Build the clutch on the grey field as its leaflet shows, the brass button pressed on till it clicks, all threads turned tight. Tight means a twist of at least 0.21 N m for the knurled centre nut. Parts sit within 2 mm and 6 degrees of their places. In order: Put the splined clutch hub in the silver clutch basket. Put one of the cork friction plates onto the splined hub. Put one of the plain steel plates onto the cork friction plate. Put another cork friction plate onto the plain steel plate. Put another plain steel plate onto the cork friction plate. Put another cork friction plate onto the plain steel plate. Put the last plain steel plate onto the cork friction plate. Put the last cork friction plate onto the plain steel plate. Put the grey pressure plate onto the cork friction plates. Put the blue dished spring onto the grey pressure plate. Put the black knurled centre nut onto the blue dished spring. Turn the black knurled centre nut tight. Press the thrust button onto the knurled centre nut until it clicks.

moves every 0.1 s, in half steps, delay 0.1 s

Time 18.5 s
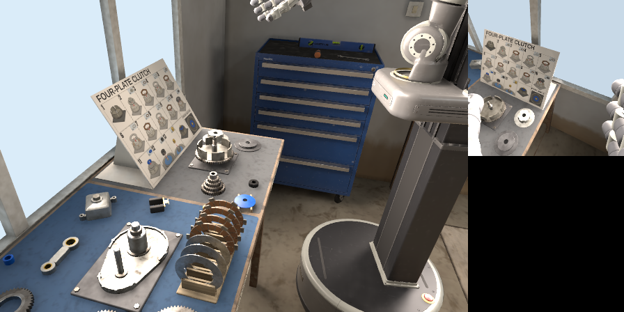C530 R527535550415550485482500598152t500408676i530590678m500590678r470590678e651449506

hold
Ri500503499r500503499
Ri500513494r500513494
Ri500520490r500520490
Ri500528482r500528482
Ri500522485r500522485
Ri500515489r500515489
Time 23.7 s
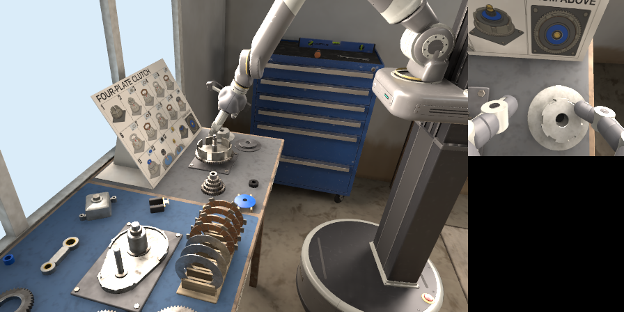C530 R488631520459590515525495597071t500452676i530624657m500546676r470624657e570487513

hold
Rm500502505
R502512500490500497500
R504490504488498495500m500503505
R507476515488496493500
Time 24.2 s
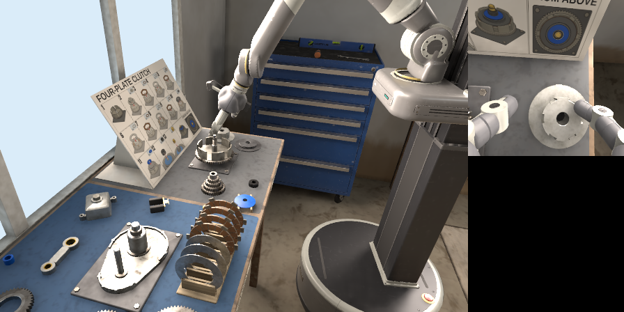C530 R488630520460591515524495597071t500452676i530624657m500546679r470624657e571486515

R513466519489492489500m500501500e531492604
R517466517489490485500m500498498e533500606
R517476519489490483500m500498497e527512598
R513484517491490485500e521516576
R511490511493494489500e513514549
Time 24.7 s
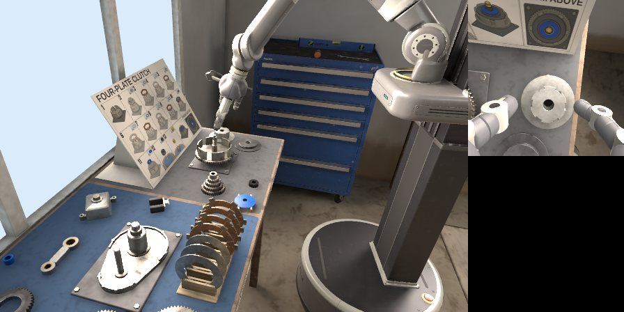C530 R493623525472596504516501599071t500452676i530624657m500546678r470624657e579487542

R506494504496496494500e506508526
hold
R500500500498500498500
hold
hold
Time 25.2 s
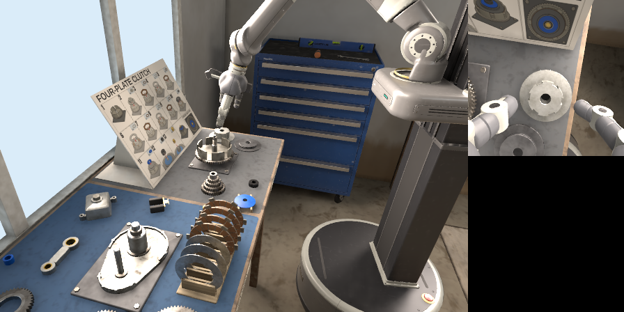C530 R493622525475597501514503599072t500452676i530624657m500546678r470624657e580488546

R500504500502502502500
R502516500505506510500
R504528498509512521500
R504530496509512521500e480478408
R502526494507508517500e480490416
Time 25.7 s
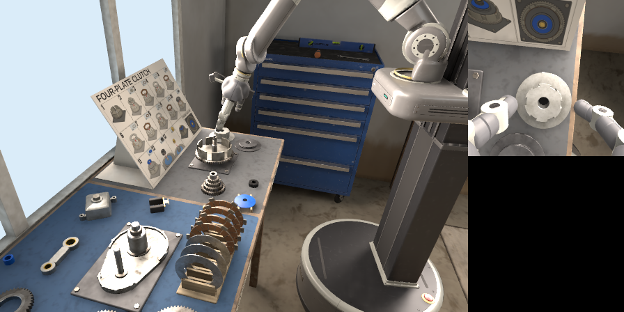C530 R494627525465593508521500598072t500452676i530624657m500546678r470624657e577484533

R502528500505506512500e478498416
R502526500504504506500e478506436
R502526496e482512467
R500518500502502502500e489512487
R500510502
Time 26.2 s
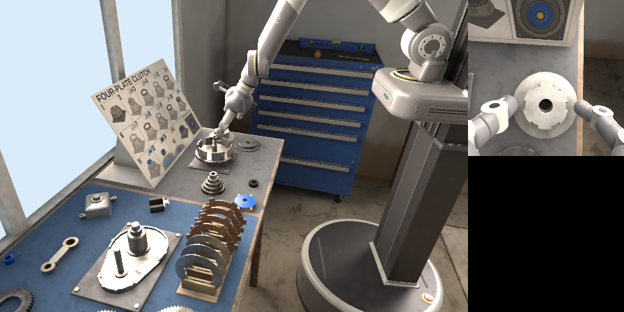C530 R494634525460591511524499597072t500452676i530624657m500546678r470624657e572485521

R500504500
hold
hold
hold
Rt500508500m500492500
Rt500512500m500488500
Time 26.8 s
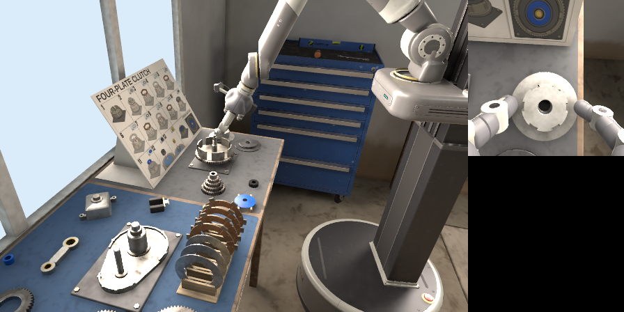C530 R494635525459591512524498597071t500452676i530624657m500546678r470624657e572486520

Rt500512500m500488500
Rt500512500m500488500
Rt500503499m500496499
Rt500509498i500495504m500484496r500495504
Rt500516495i500493506m500473491r500493506
Rt500519494i500492506m500470490r500492506
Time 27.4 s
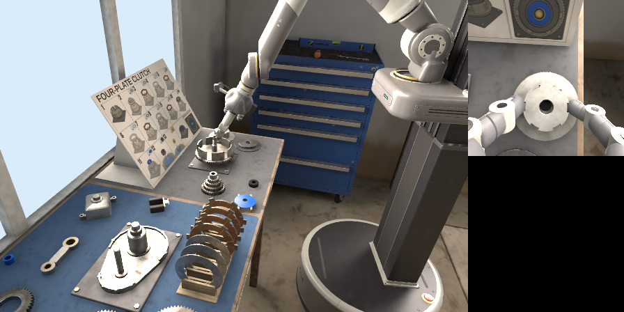C530 R494635525459591512524498597053t500461676i530623658m500537678r470623658e572486520

Rt500521494i500492506m500469490r500492506
Ri500492506r500492506
Ri500492505r500492505
Ri500492505r500492505
Ri500492505r500492505
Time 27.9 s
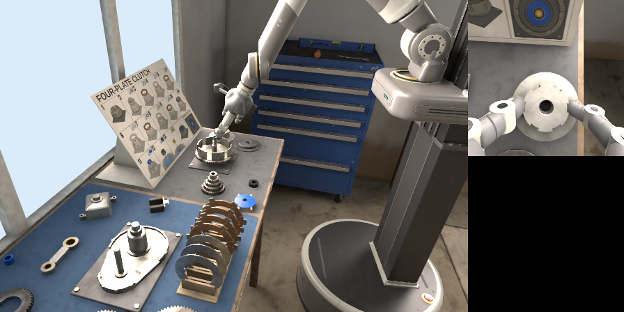C530 R494635525459591512524498597050t500462676i530611667m500536678r470611667e571487520

R500490498i500492505r500492505
R500472494i500492505r500492505
R499454484i500492504r500492504
R498442470
R499438452
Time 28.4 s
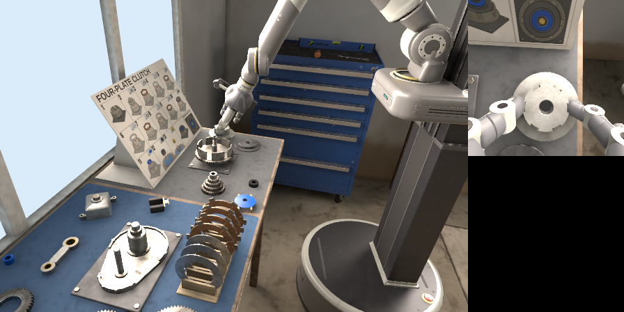C530 R494629524459590512524498597050t500462676i530599674m500536678r470599674e574483519

R498436438i500497501r500497501
R495436425
R493440421
R495446423
R497454428
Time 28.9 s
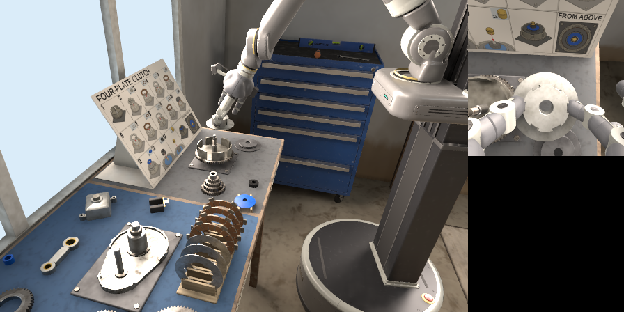C530 R492611504459590512525498597050t500462676i530595676m500535678r470595676e583474517

R496464438
R497476458
R498488476
hold
hold
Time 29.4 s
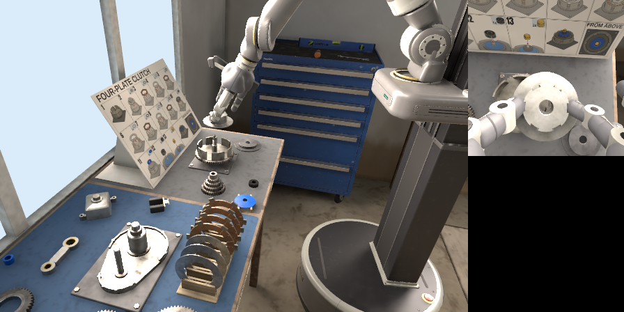C530 R492604491459591512524498597050t500462676i530594676m500535678r470594676e584472513

R500498502
hold
R499500492
R496506476
R494510464
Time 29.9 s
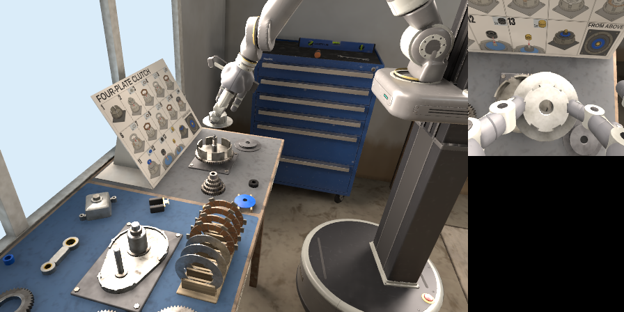C530 R492604491459591512524498597050t500462676i530594676m500535678r470594676e584473513

R495510460
R494512466
R496518474
R497526482
R499530490
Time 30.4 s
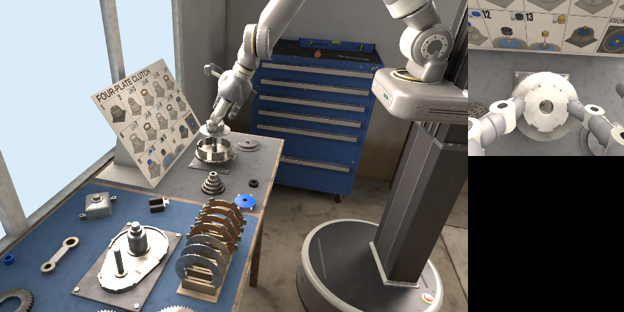C530 R490609481459591512524498597050t500462676i530594676m500535678r470594676e579477507

R502532498
R502530500
R500524500
R500516500
R500508500
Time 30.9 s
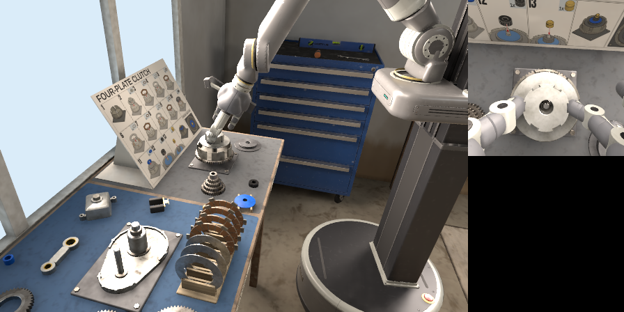C530 R490617480459591512524498597050t500462676i530594676m500535678r470594676e575481505

hold
hold
R502500502
R502502502498502500500
R502506500
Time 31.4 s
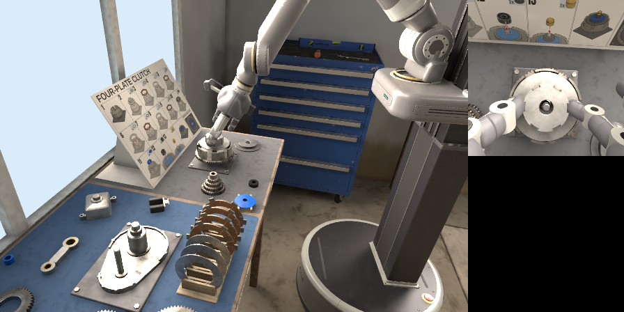C530 R490618480459591512525498597050t500462676i530594676m500535678r470594676e575481504

R500510500
R500514500
R500516500
R500514500
R502514500
